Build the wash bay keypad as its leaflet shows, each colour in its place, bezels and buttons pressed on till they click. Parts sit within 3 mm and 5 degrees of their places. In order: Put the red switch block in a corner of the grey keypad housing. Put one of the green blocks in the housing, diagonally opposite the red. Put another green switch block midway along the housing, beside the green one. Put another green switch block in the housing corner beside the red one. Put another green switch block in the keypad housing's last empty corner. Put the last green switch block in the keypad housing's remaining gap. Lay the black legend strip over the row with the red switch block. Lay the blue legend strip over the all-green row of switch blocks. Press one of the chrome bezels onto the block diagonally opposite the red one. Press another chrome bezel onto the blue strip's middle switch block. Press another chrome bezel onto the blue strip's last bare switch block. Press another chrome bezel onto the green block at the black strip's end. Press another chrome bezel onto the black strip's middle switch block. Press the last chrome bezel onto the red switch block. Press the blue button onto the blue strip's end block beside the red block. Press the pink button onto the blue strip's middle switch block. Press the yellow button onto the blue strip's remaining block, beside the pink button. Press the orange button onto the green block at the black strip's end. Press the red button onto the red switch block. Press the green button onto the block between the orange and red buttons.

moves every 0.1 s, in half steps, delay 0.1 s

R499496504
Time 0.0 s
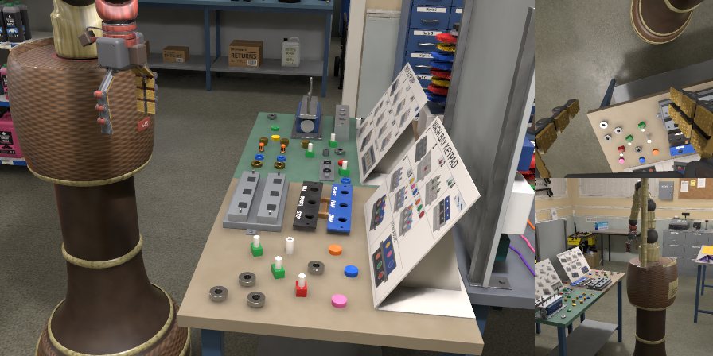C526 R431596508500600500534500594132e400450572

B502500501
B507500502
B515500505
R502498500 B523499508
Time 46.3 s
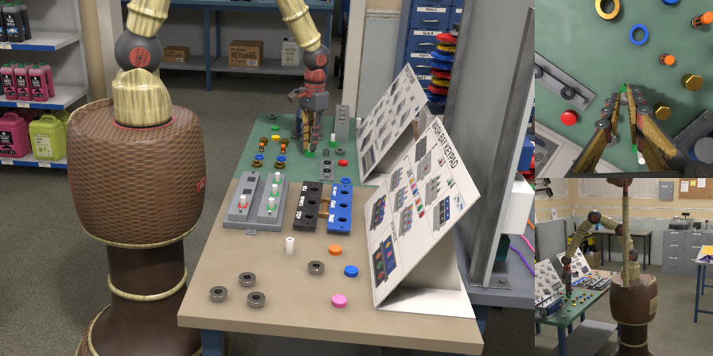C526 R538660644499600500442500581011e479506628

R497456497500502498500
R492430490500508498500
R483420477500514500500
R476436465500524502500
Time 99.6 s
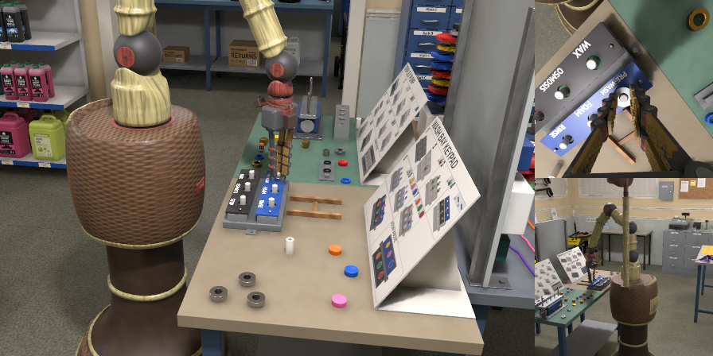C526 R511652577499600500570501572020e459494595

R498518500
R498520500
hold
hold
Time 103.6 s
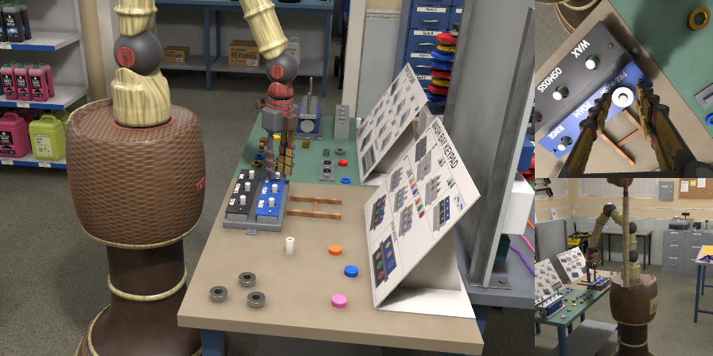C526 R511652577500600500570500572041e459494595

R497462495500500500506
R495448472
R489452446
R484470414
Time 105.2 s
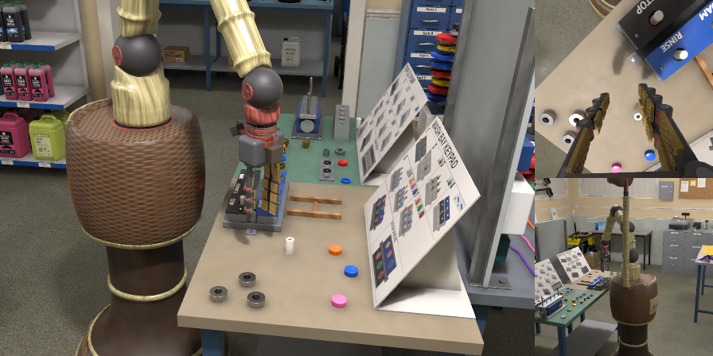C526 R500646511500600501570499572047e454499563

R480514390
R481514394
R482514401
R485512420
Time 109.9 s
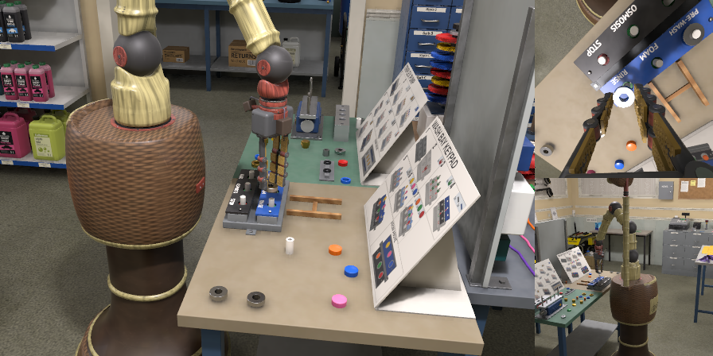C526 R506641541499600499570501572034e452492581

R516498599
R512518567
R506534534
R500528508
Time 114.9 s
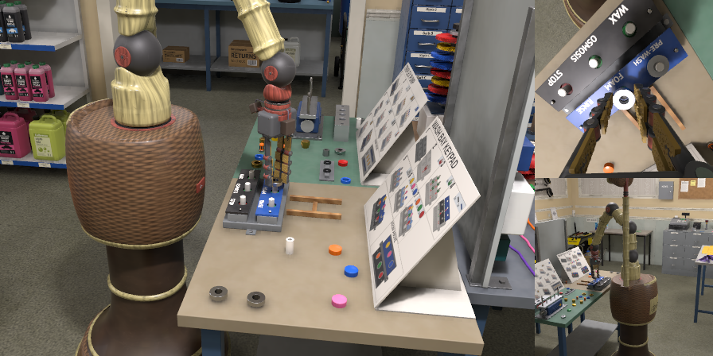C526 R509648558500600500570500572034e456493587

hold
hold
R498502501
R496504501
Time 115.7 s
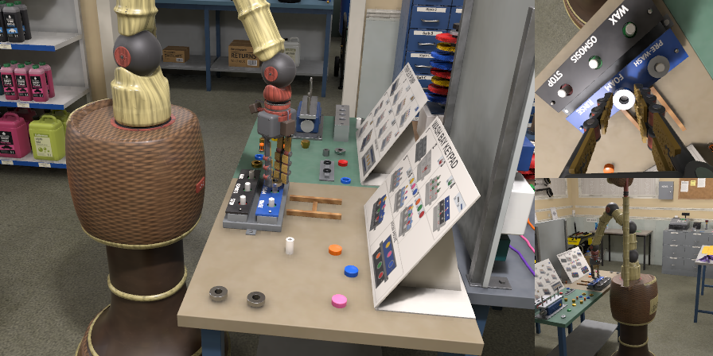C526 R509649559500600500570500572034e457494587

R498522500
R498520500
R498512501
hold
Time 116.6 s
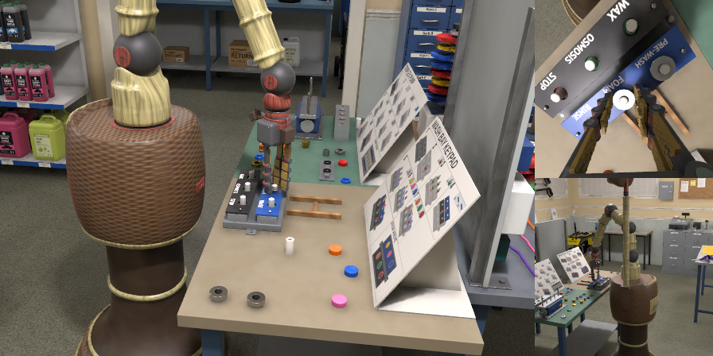C526 R509654559500600500570500572034e460496585

hold
hold
hold
R498494500
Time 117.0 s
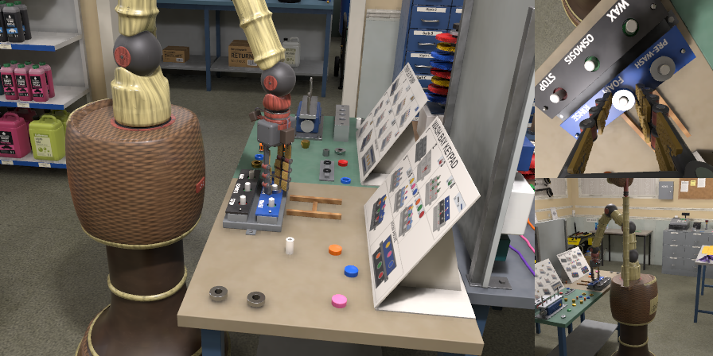C526 R509654559500600500570500572040e460496585

R500486500
R500478498
R500476500
R498482500
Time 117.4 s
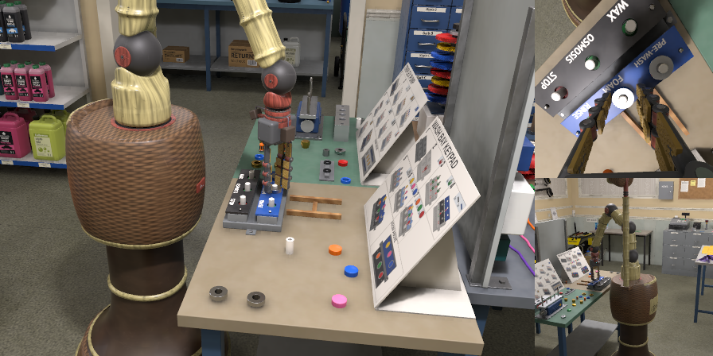C526 R509652559500600500570500572041e459495586

R498490500
hold
hold
R498496500498500500479
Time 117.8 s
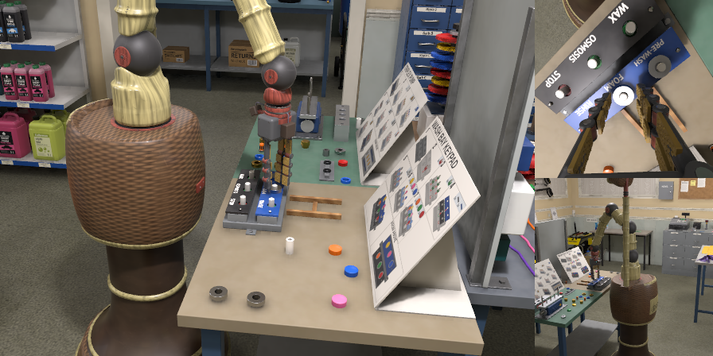C526 R509650558500600500570500572041e458494586

hold
hold
hold
hold
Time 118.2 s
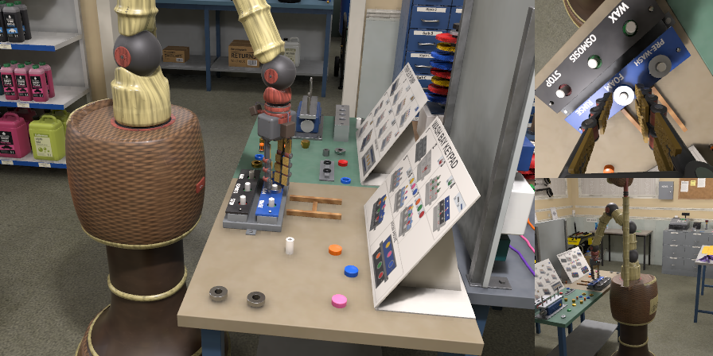C526 R509650558500600500570501572034e457494586

hold
hold
hold
R498502501
R498510501
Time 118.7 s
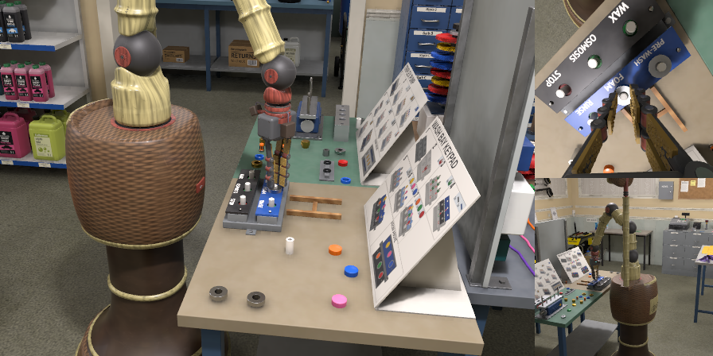C526 R509650558500600500570501572020e457494586

R498516501
R500514500
R498516500
R498518500
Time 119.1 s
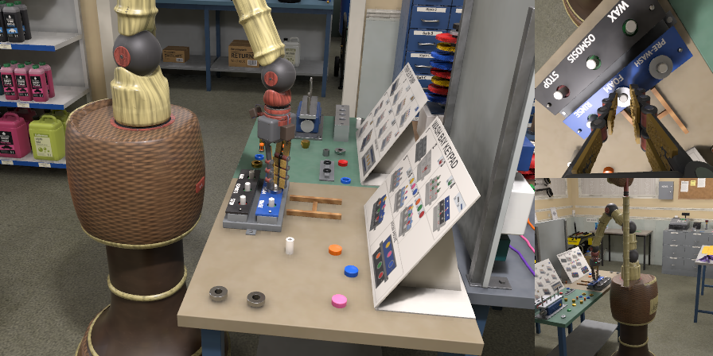C526 R509652559500600499570501572020e459495586

R498520500
hold
hold
R498506500
R498492500500500498523
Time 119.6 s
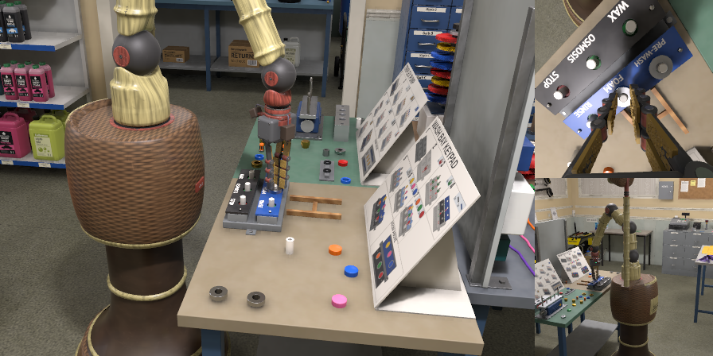C526 R509652559500600499570501572020e459496586

R498488500
hold
hold
hold
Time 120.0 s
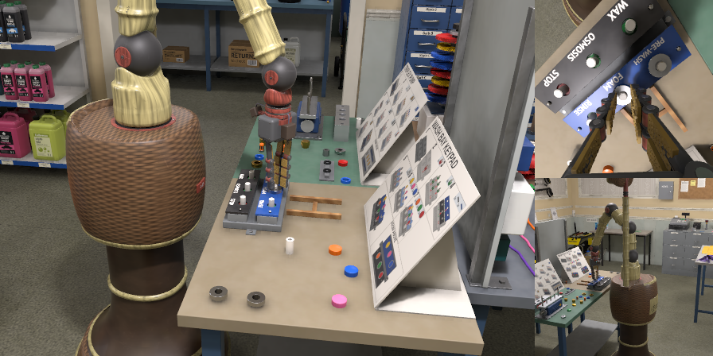C526 R509651558500600500570500572026e458495586

hold
hold
hold
R498498501
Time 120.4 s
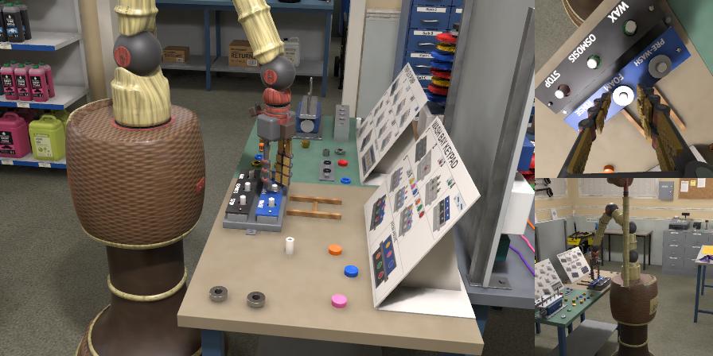C526 R509651558500600500570500572043e457494586

R498506501
R498514500500500500460
R498512500502500500460
R498504500500500500460
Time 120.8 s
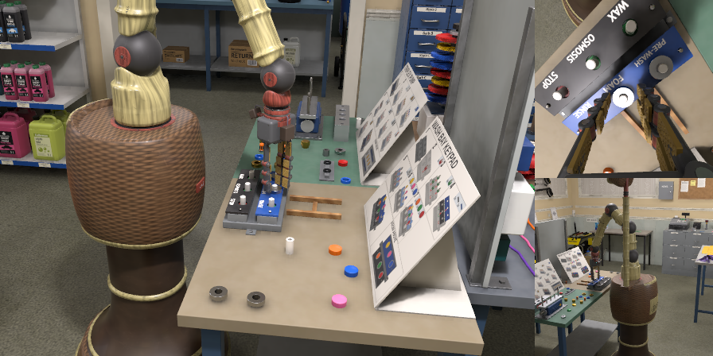C526 R509652559500600500570500572043e458495586

hold
R498498501500500500463
hold
hold
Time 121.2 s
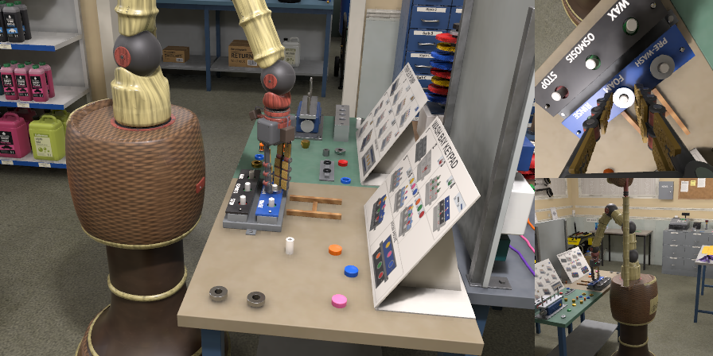C526 R509653558500600500570500572034e459496585

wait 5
R500494502
R500492502
hold
hold
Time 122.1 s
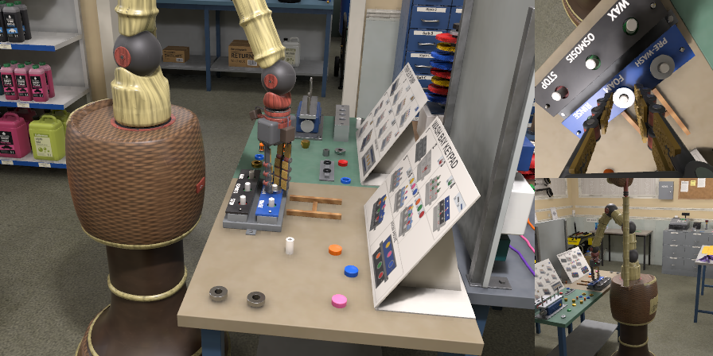C526 R509653558500600500570500572034e459496585

R500492502500500500510
R500492502500500500507
hold
hold
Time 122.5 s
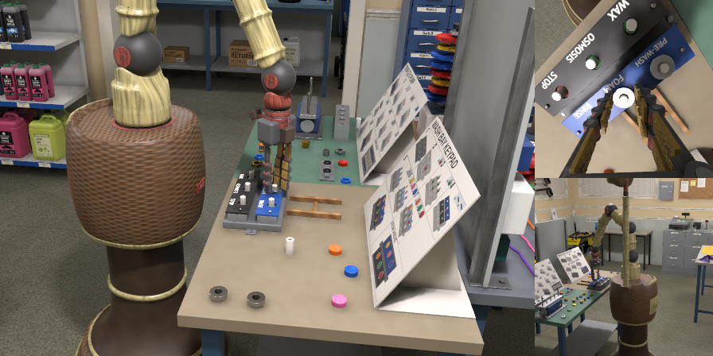C526 R509653558500600500570500572034e459496585

hold
hold
R498498500
hold
hold
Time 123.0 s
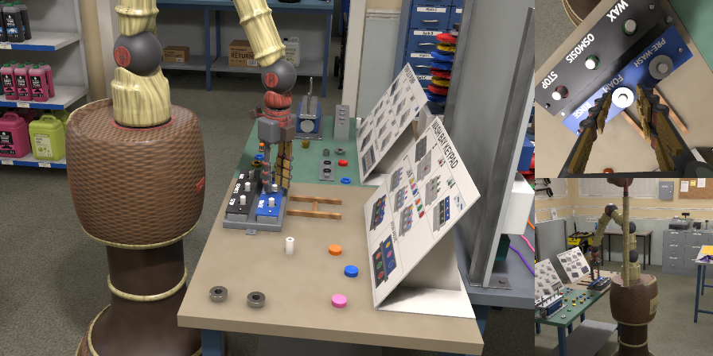C526 R509653558500600500570500572041e459496586

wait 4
R496480501
R495462497500500498506
R491446477
R484446455
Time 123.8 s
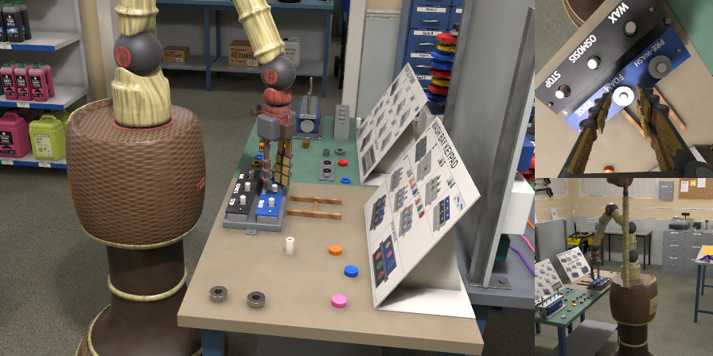C526 R509649558500600500570500572041e456494587

R476466424500502502500
R471490402
R467508393500504502500
R467510393
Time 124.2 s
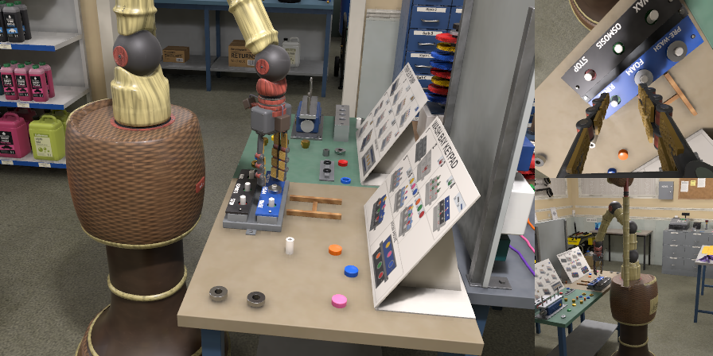C526 R505642548500600500570500571047e452492583

R465510394498504500500
R465510394
R467508393498504501500
R469508393498504501500
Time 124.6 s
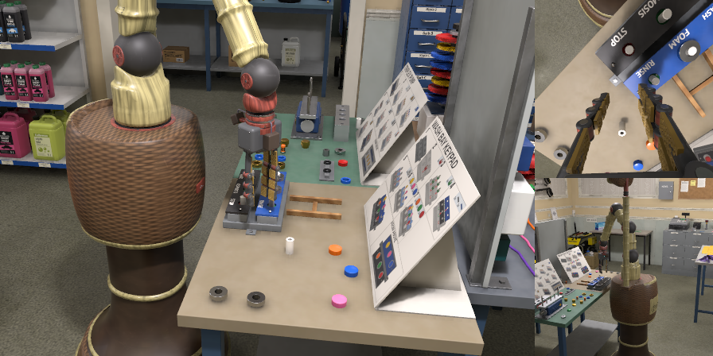C526 R498645523501600501572499569047e451495571

R467508393
R467510395498502500500
R467508395498504501500
R467508395
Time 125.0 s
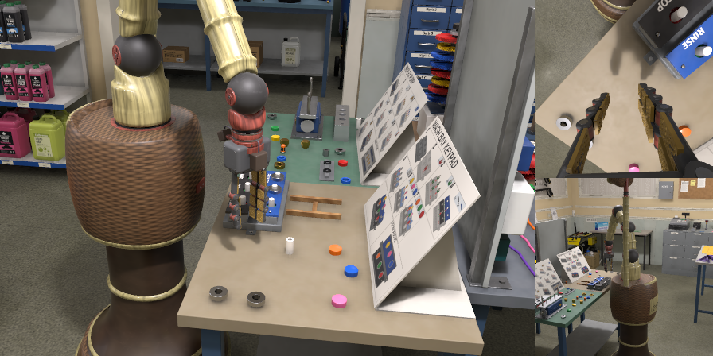C526 R492647502500600501573499568047e450501559

R467508395498504501500
R466508397
R469506400498504500500
R470506406
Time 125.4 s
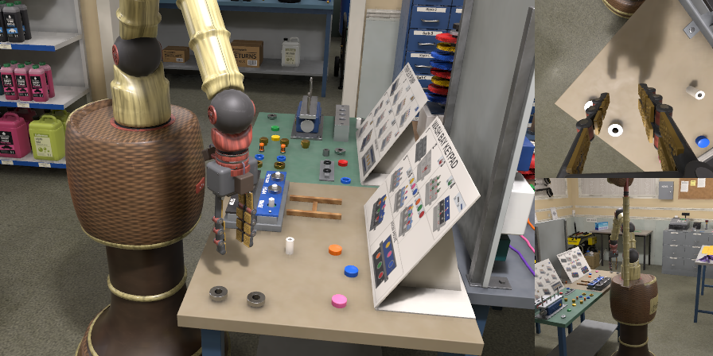C526 R485649480500600501575499566047e449508546

R475506426
R482504448496502501500
R492500475
R498496493
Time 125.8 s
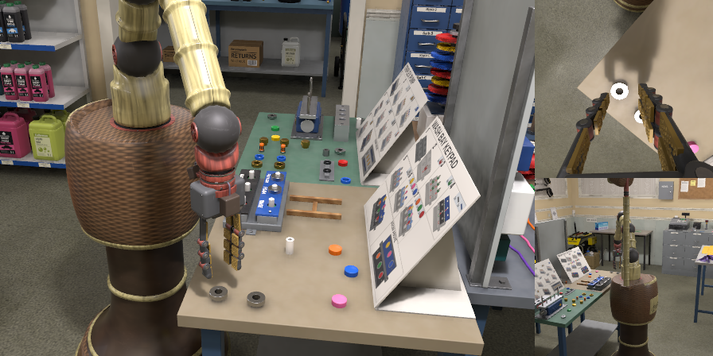C526 R480651464500600501576499565047e447514537

R500494502
hold
hold
hold
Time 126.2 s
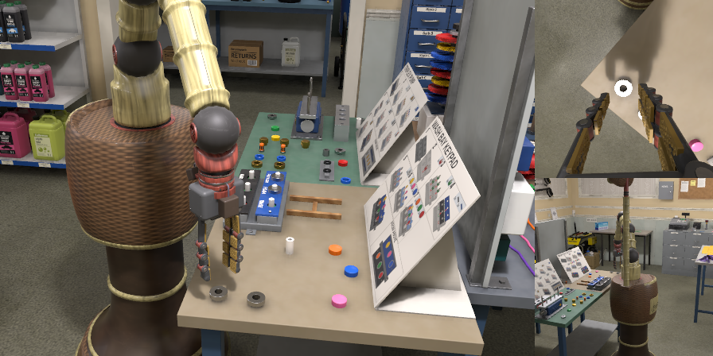C526 R480651463500600500576500564047e447514537

hold
hold
R501496504
hold
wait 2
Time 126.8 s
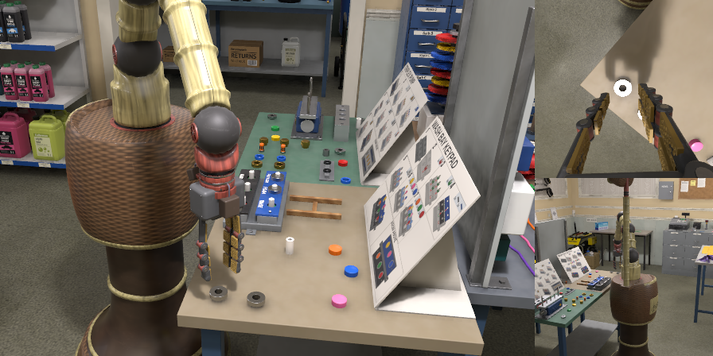C526 R481651463500600500576500564047e447514537

R498520501
R498544501
R498558501
R498548500500500500460
R498528501500500500460
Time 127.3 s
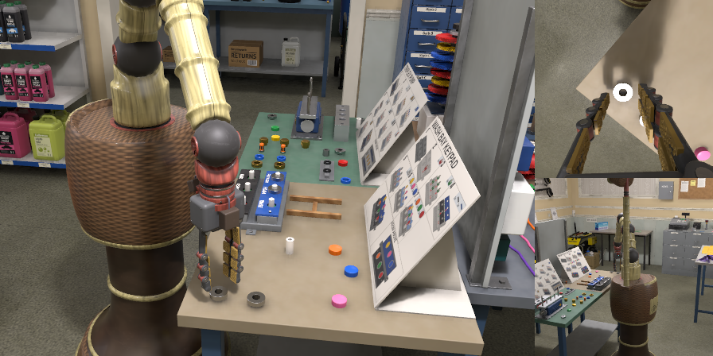C526 R480658463500600500576500564047e448519534

R497510503500500498460
hold
hold
R500496502498500500460
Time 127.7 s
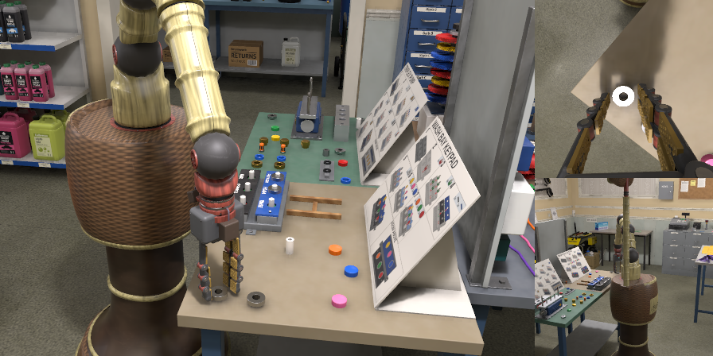C526 R480663463500600501577499564042e449521532

R500496502500500502465
hold
R500496502500500500500
hold
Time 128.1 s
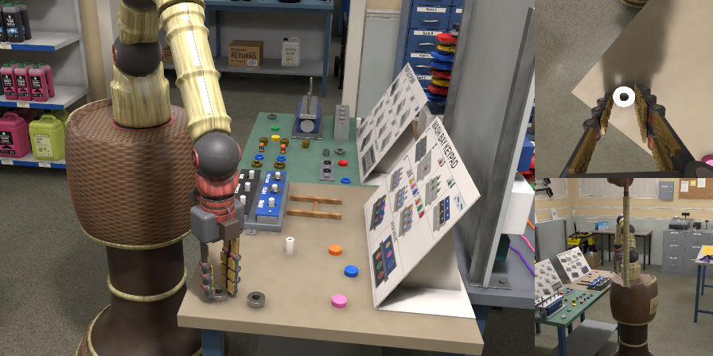C526 R480663463499600500577500564034e449521532

hold
R497480503
R499460504
R503432511500498500500
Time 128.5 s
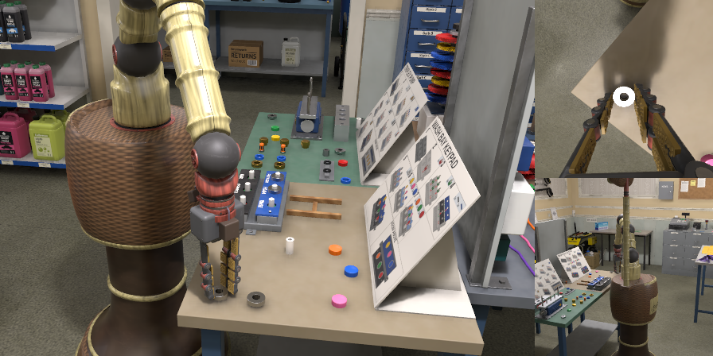C526 R480662463500600500577500564034e449521533

R507422529500494500500
R518434558500486500500
R528456587500480500500
R533476605502478500500
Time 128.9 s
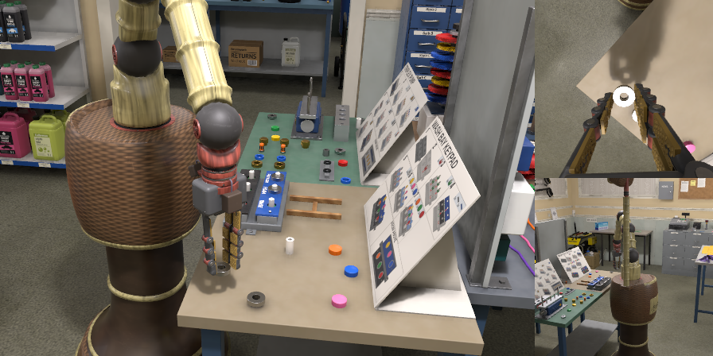C526 R482649468500600499574500568034e447511540

R537482608502476500500
R535486606502476500500
R535486606502476500500
R535484608502476499500
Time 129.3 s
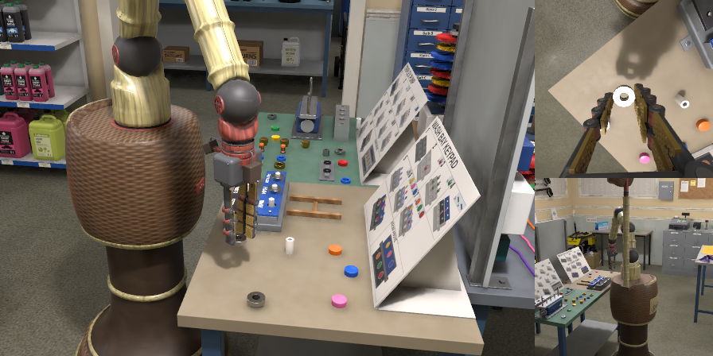C526 R489646486500600499563501577034e450503553

R535484608502476499500
R535486608502478500500
R535486606502478500500
R535484606502476500500
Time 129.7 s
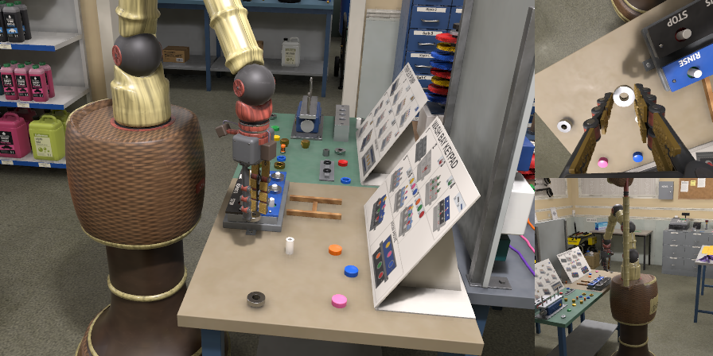C526 R497643510500600499548501588034e451497565

R535486606502476499500
R534488603502476499500
R530494594502478499500
R520510567502486499500
